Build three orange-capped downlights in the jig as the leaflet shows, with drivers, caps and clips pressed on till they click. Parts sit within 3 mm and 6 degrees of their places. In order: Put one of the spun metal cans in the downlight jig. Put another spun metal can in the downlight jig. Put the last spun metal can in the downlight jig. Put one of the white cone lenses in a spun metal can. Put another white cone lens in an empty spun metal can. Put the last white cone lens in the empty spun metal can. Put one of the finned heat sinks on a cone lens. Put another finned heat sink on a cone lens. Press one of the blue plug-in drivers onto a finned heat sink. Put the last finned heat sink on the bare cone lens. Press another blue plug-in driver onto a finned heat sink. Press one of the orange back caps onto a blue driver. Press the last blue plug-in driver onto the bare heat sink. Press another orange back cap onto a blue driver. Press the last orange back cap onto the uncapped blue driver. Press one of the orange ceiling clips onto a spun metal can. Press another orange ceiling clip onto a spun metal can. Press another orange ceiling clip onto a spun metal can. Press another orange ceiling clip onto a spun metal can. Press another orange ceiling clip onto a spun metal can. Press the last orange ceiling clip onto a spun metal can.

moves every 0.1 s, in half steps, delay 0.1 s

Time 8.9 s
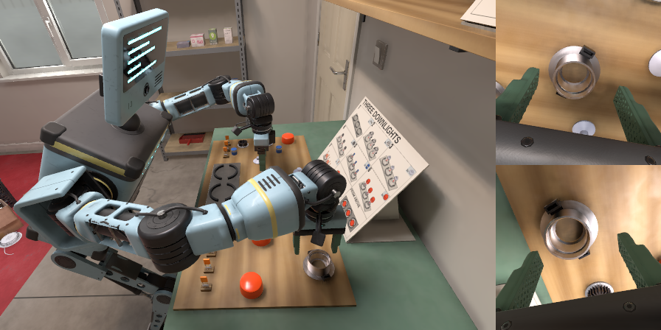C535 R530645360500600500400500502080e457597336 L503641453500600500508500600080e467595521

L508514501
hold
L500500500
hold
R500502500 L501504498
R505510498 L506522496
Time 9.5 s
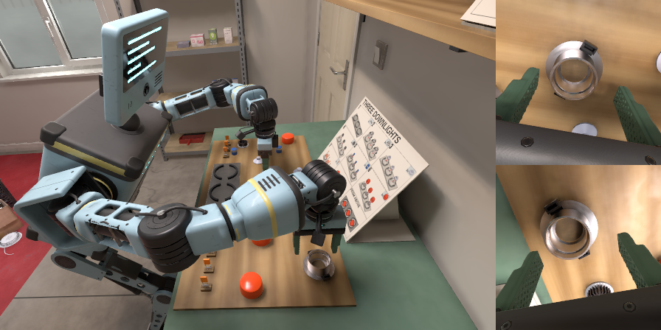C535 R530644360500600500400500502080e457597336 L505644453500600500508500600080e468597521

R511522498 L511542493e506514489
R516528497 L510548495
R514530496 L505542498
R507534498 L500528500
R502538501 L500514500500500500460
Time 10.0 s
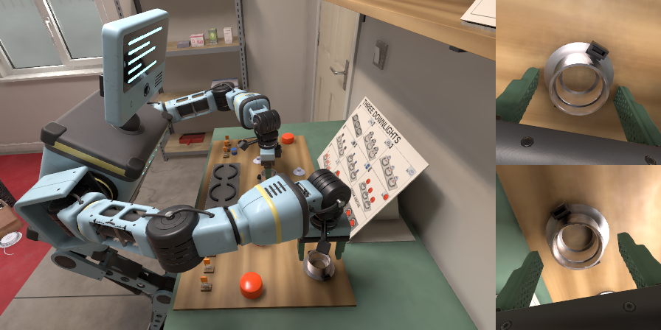C535 R533651360500600500400500502080e459600338 L506655452500600500508500600080e469601519

R501530498 L500504500500500500460
R500514500 L500502500500500500460
L499500502500500500460
R500500500 L499500502500500500490
R500500500500500500460 L500500500500500500490
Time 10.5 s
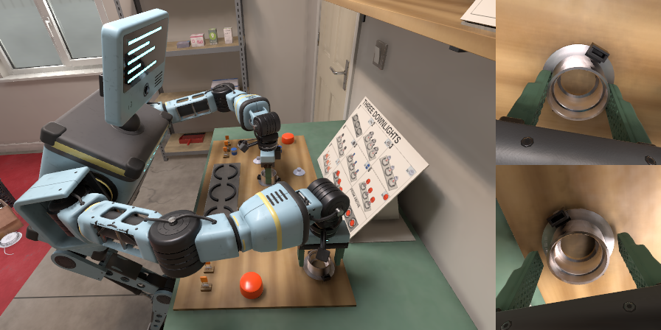C535 R533656360500600500400500502080e459603338 L506656452500600500508500600057e469602520

R500500500500500500460 L500500500500500500490
R500500500500500500460
R500500500500500500460
R500500500500500500490
R500500500500500500490
R500500500500500500490
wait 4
R495488502 L498490499500498500500
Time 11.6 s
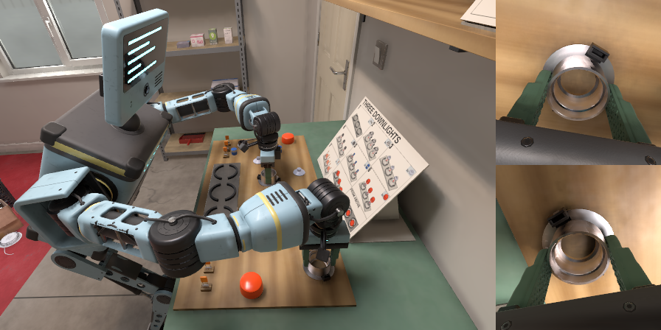C535 R533656360500600500400500502057e459603338 L506656452500600500508500600057e469602520

R486476510500502500500 L495480502500494500500
R463466525500504500500 L486478504500482500500
R442462539500508500500e473472463 L478484507500472500500
R425456550500510500500e471466462 L474486508500468500500
R414458556501510503500e472470467 L471488509500464500500
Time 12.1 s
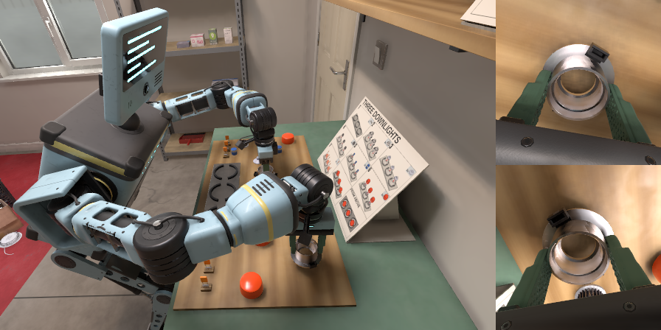C535 R523648366501600500400501507057e455599333 L503651453500600500492500600057e468600522

R409474559501512503500e475482470 L471490511500462500500
R408484561500512500500e477484475 L473488510500462500500
R406492562499512502500e483484483 L471490509500462500500
R405498564501512503500 L471490509502462501500
R405498564502512501500 L473488510500462500500
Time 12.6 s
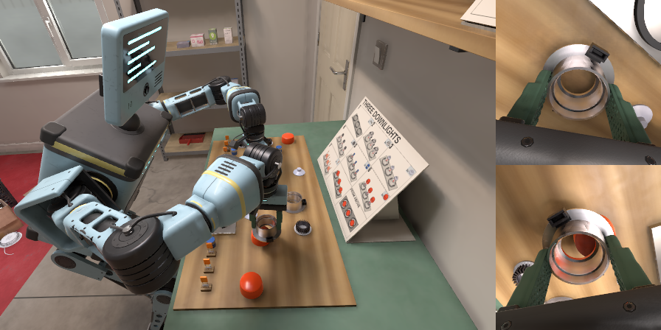C535 R501643381501600499401501516057e448593325 L496649455500600500461500592057e466597527

R406500562502512501500 L471490509500462500500
R406504562501512503500e502482511 L471490511500462500500
R408508563499512502500 L471494511500462500500
R413514560499510502500 L471496509499462502500
R424518552501508503500 L471498509499462502500e490488517
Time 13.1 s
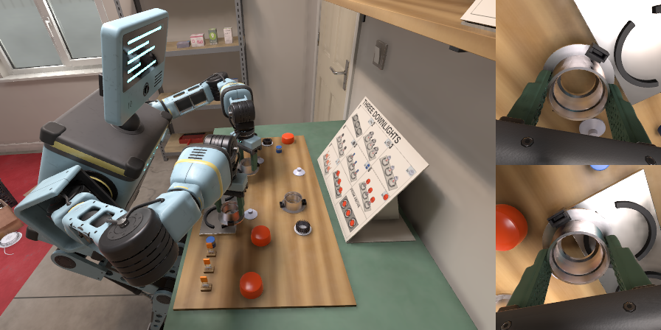C535 R473644399500600499404501528057e448589326 L487646459500600500428500569057e463594532

R447518534502506501500 L471498509500462500500e489482513
R472516520500504500500 L471496509502462501500e491488514
R488510509 L471496509502462501500e492490512
L471498509500462500500
L471498511500462500500
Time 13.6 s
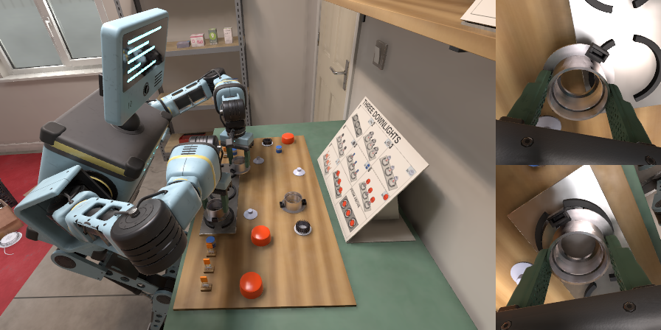C535 R463648406500600499405500532057e451589331 L479646461500600500408500539057e461591536

R500500500 L471496511500462500500
R500500500 L471498509500462500500
L471500509500460500500
L471500509500460500500
L471500509500462500500
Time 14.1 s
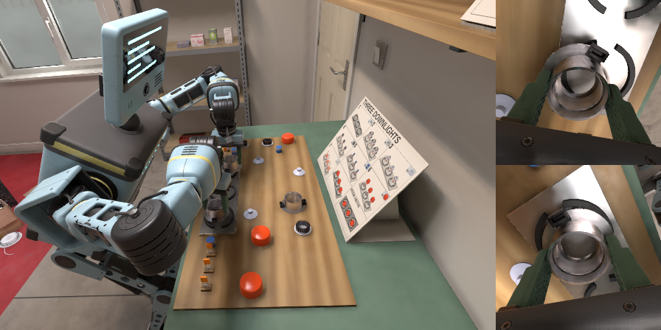C535 R463648406500600500405500532057e451589330 L471646464500600500400500502057e458589540

L473502510502466501500e490486511
L476504508502470501500
L483508505500478500500
L490512503500486500500
L495508502
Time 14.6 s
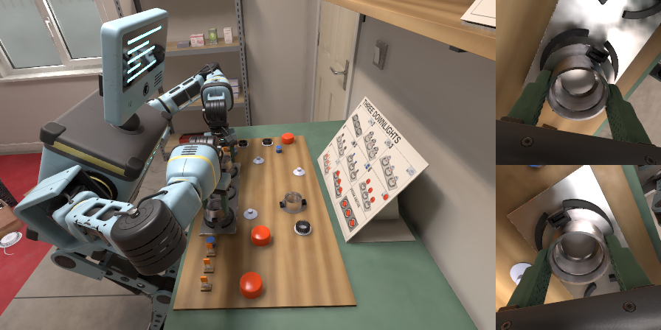C535 R463648406500600500405500532057e451589330 L465647466500600500403500475057e456587543

hold
hold
hold
R504502499 L504504495
R509506499500502500500 L505508491
R507508498 L504510495
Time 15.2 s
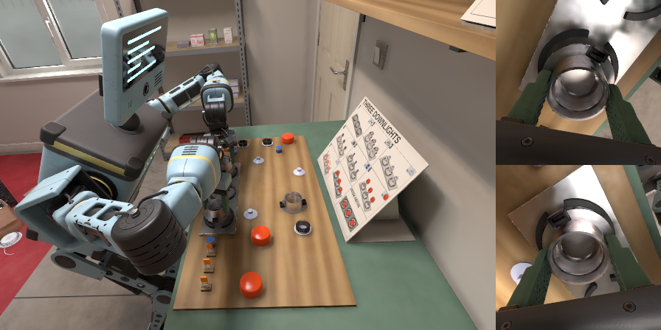C535 R464648406500600499405500532057e451589330 L465648466500600500403500474057e456588542

R502508501 L501510498
R499512502 L500514500
R500516500 L500518500
R500516500 L500516500
R500514500 L500514500
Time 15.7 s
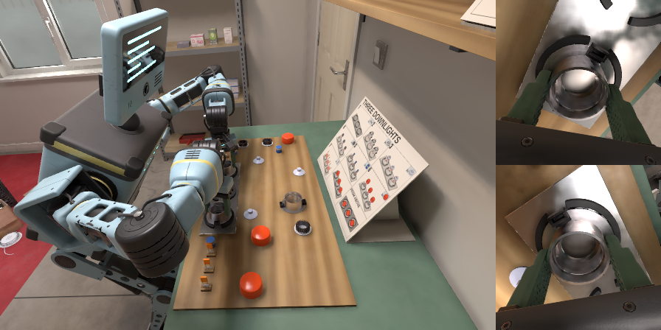C535 R465652406500600499406500533057e452591331 L465652465500600500403500474057e457589542

R500508500
hold
hold
R500502500500500500514 L500502500500500500514
hold
hold
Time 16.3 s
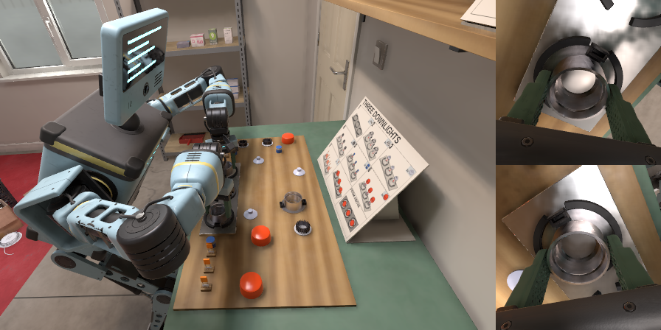C535 R464653406500600500406500533067e452592331 L465653465500600500403500474062e458590542

hold
R500492500 L500494500
R500478500 L500480500
R503456499 L502456501
R506430500500502500500e489462502 L500430500e484464503
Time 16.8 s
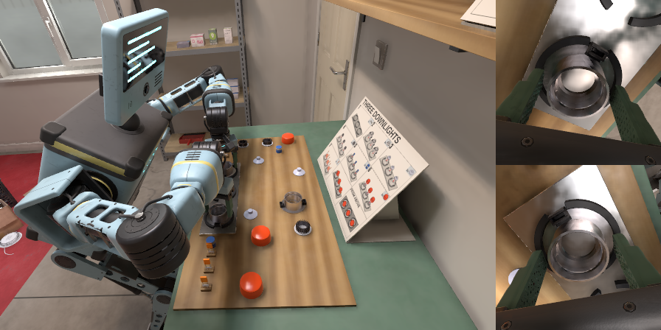C535 R465651406500600500406500533071e452591331 L465652465500600500403500474071e457590542

R528436506500512500500e494464511 L520428505500502500500e485466501
R559468513500526500500e508482524 L554448509500506500500e494484500
R581498516500536500509 L584480513500510500465e506506496
R589510517500538500500 L602506517500512500500e514520490
R589510517500538500500 L608520519500514500500e518524485
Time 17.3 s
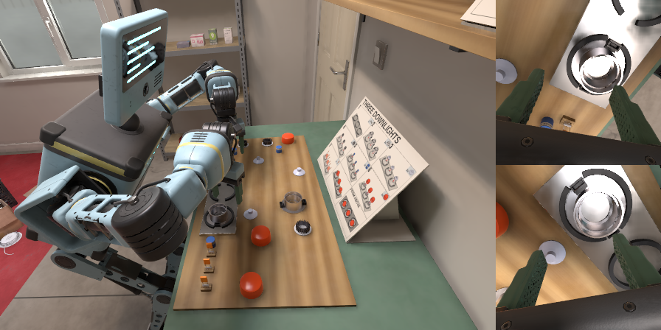C535 R473640408500600500411500545071e452585335 L473637466500600500403500477070e456585541

R588510516501538498500 L608522519500514500500
R587512518501538498500 L608522519501514498500
R589512517499538497500 L610524518501514498500
R589512517499538497500 L610524518501512498500
R588512516501538498500e523510561 L610522520501512498500
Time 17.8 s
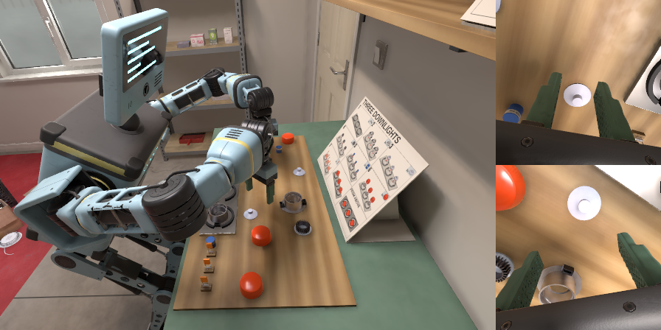C535 R500643413500600500436500577080e460588348 L506642471499600500400499491036e461592535

R583512517501538498500e518510562 L604522518501514498500
R577510515501534498500e520518564 L595522515501512498500
R564514512500526500500e513518558 L574522512501510498500
R540516508500518500500 L549522507
R520514505499508497500 L525514502501502498500
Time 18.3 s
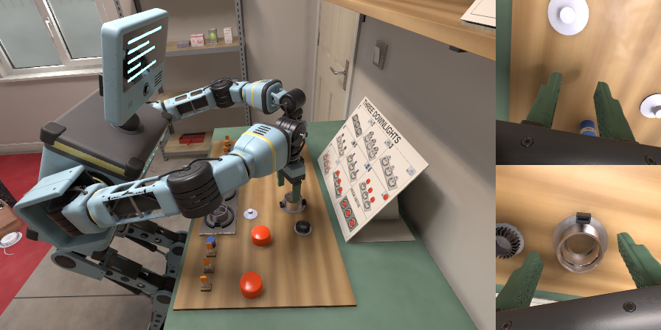C535 R521646417499600500463499593080e465592365 L532648476499600500400499502036e468598519

L509506499
hold
hold
hold
R501516503
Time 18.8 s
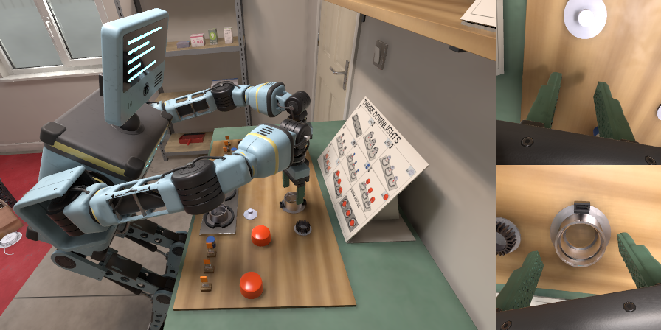C535 R524648417500600500467500594080e466593367 L535650476500600500400500503036e469600516

R502532505
R502538505
R502532501
R500522500
R500510500
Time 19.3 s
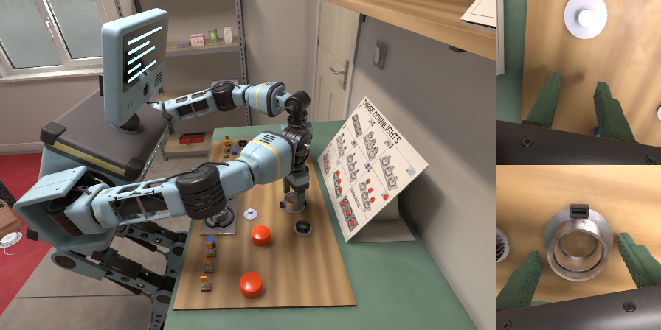C535 R524656418500600500467500594080e466597368 L535650476500600500400500503036e469600516

R500502500
hold
R500500500500500500460
R500500500500500500460
R500500500500500500460
R500500500500500500460
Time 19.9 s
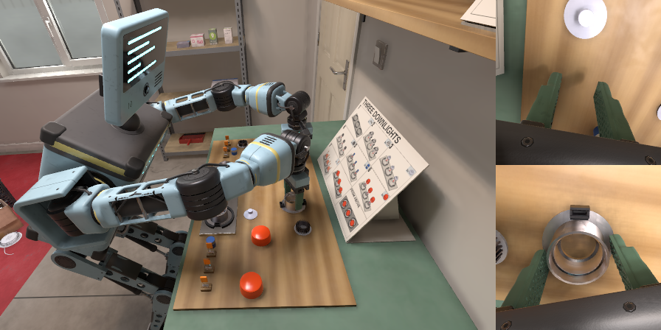C535 R524656418500600500467500594058e467598367 L535650476500600500400500503036e469600516

R500500500500500500490
R500500500500500500490
R500500500500500500490
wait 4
R496490501500498500500
R489480502500494500500
R476478508500484500500
R462484512500474500500
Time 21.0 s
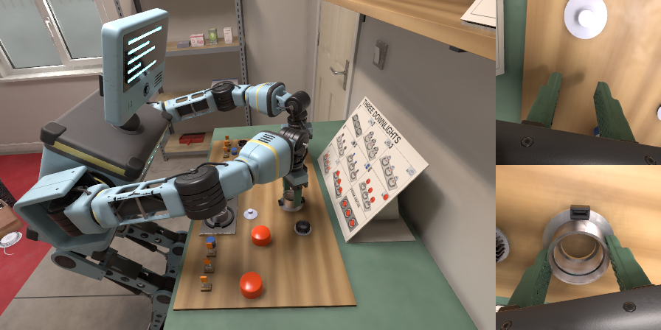C535 R523653419500600500463500593057e466597367 L535650476500600500400500503036e469600516

R453488513502466501500e495484477
R450488516501462503500e492480480
R448490515499462502500
R445492517500462500500
R446492515500462500500
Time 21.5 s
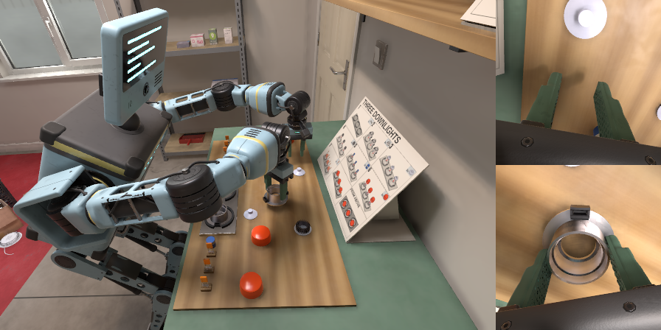C535 R511651422500600500438500578057e464592361 L535650476500600500400500503036e469599516

R447490517499462502500
R447492517499462502500
R447492517502462501500
R448492515502462501500e495492490
R448492515500462500500e495486496
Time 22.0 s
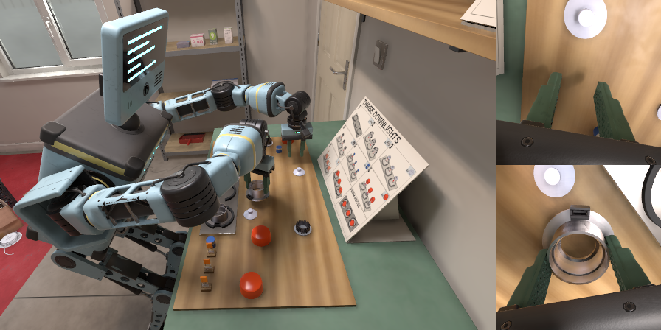C535 R495648427500600500412500547057e463591357 L535650476500600500400500503036e469599516

R445494517499462502500
R445494517499462502500
R448496515500462500500
R448496515500462500500
R447498517499464502500
